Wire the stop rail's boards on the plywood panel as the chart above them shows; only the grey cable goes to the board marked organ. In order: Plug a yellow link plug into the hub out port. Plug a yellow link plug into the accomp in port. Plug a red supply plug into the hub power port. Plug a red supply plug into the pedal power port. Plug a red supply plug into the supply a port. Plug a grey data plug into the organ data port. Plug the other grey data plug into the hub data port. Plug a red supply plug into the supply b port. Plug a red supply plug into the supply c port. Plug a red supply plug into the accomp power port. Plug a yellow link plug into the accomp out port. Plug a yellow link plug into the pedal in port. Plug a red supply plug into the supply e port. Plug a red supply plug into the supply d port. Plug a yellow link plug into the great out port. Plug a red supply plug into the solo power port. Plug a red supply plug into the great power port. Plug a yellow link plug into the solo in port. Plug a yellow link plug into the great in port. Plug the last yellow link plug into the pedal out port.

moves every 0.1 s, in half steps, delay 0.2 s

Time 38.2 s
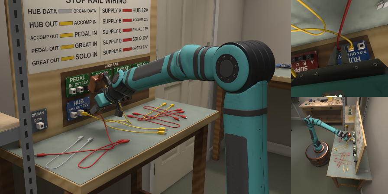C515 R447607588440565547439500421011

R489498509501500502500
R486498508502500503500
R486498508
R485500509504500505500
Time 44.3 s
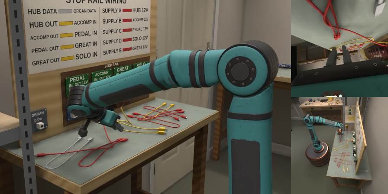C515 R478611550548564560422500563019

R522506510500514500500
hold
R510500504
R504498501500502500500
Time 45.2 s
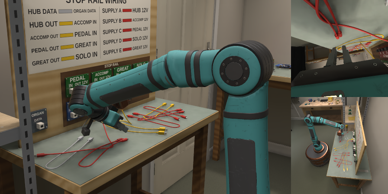C515 R482612552554564554429500570019

R532520530
R537526534
R535532533
R523538520
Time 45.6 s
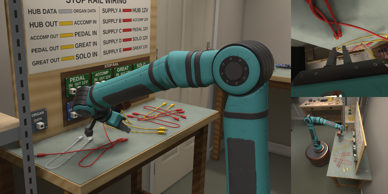C515 R485614555554564554429500570019

R507542504
R489534486
R475520472
R468506465
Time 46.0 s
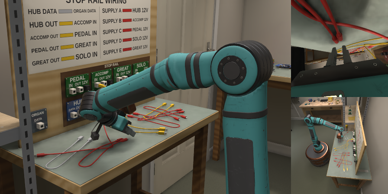C515 R489620559554564554429500570019

R469500466
R475498472
R482498479
R489498486
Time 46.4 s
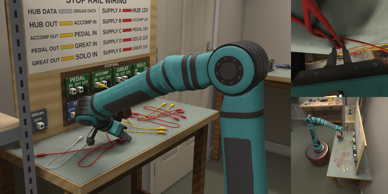C515 R485623555554564555429500570019

hold
hold
hold
hold
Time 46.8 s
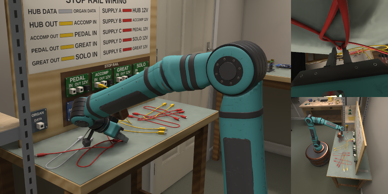C515 R482622552554564555429500570019

R501500499499500501481
hold
hold
hold
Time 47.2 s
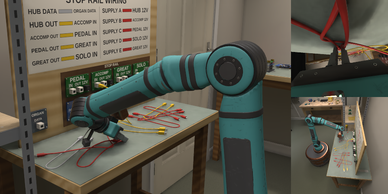C515 R482623552554564554429500570011

R501498499
R500486500500496500500
R500470500500492500500
R500454503500480500500
R499444504503468500500
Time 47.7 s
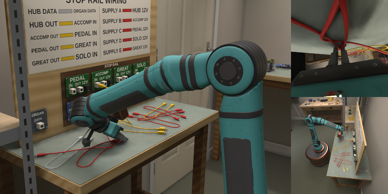C515 R482622552554564554429500570010

R497438508503458500500
R495436510503452500500
R491434514500448500500
R487436520500446500500
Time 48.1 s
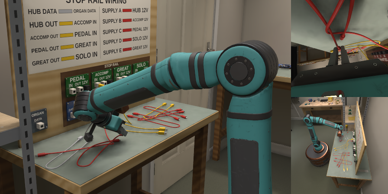C515 R482615553546564561420500560010

R482438526502446499500
R479440530503446501500
R474444532503446501500
R471446536502446501500
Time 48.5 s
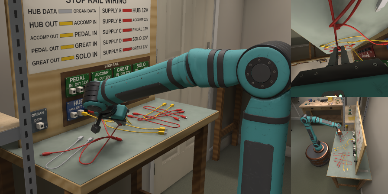C515 R480606556528564572407501536010

R468448538502446502500
R468450539502446502500
R467450539502446502500
R466452540502448502500
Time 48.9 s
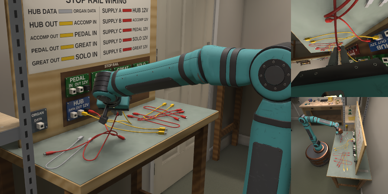C515 R476598561507563577400500508010

R466454540502448500500
R465456540502448500500
R464456540502446500500
R462458539501446502500
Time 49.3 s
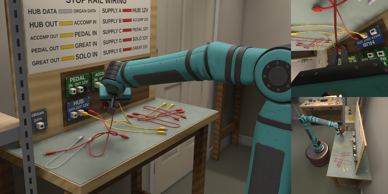C515 R470591568485563576402500480010

R463460540501446503500
R461462540501446503500
R458468541504446502500
R456472541503448502500
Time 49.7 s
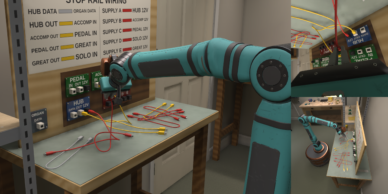C515 R464585574464563569411500454010

R458480538503452502500
R459488534503456503500
R463494528503466503500
R467502526501478501500
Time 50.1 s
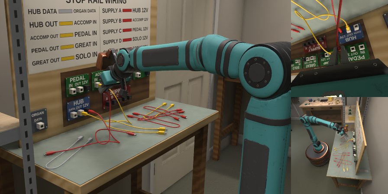C515 R458581580447563557427500431010

R476502518
R486502511500494500500
hold
hold
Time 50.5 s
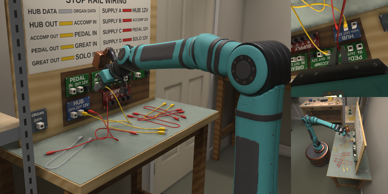C515 R452581585438562549438500421010

hold
R500498497
hold
hold
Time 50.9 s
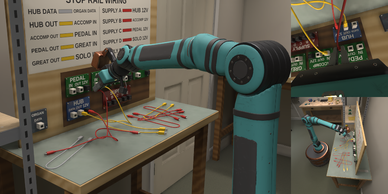C515 R452582586438562548439500421010

hold
R501496494
hold
hold
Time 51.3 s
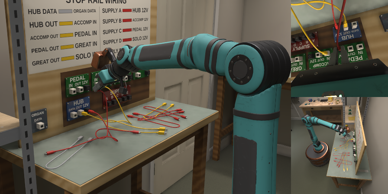C515 R451582586438562548439500421010

hold
hold
R491498505
R481498512
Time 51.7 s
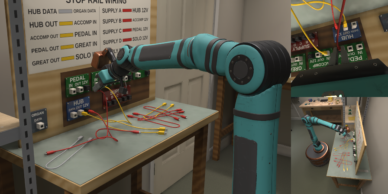C515 R451582585438562548439500421010

R475498517
R478498517
R483498513
R485496509
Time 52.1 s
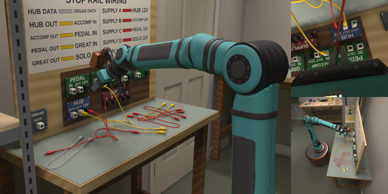C515 R449582587438562548439500421010

R488496507
R488498507
R489498506
R488498507501500502500
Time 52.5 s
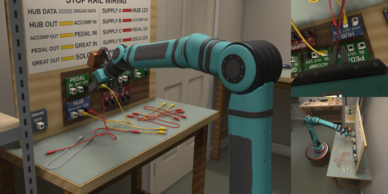C515 R447582589438562548439500421010

R486500508502500503500
R485500509
R485500509
R483500511504500505500
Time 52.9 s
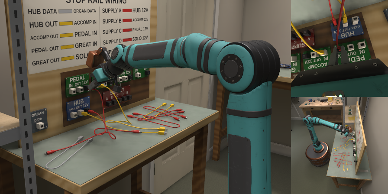C515 R446581590438562548439500421010

hold
R491500505502500503500
R497498500501500502500
R502498496500500500500
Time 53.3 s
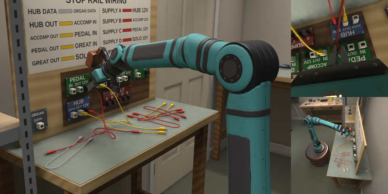C515 R445582590437561548439500421010

R504498495
R504498495
hold
hold
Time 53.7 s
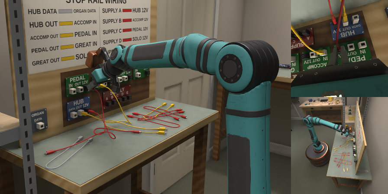C515 R445582590437561548439500421010

R504498495499500498522
hold
hold
hold
R507492489
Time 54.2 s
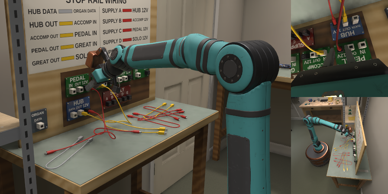C515 R445582590438562548439500421032

R519482475500498500500
R536472449500492500500
R554464416500482500500
R549474385500474500500
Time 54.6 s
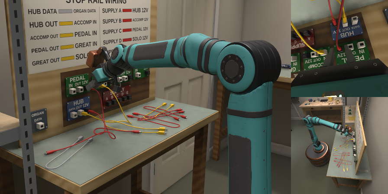C515 R447581588438562548439500421032

R528494364499466498500
R495522356499462498500
R463548361499460498500
R439566367499458498500
